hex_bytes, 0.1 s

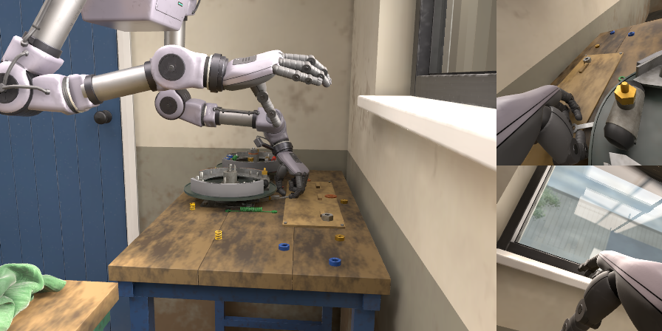R 89 36 812, 73 67 17, 69 -68 -26, 96, tips 15 -12 123, 26 105 124, 5 106 125, -16 106 122, -40 102 103. L 117 347 1306, -17 98 -9, -75 -6 66, 8, tips 15 -30 109, 22 -62 110, 5 -44 74, -11 -40 66, -27 -38 59. Base. Camera 346, 0 19 98, 100 0 0

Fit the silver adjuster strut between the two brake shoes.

800800800800800800000800800800800800800800800800800800800800800800800800800800800800EB6800800800800800800800800800800800800800800800800800800
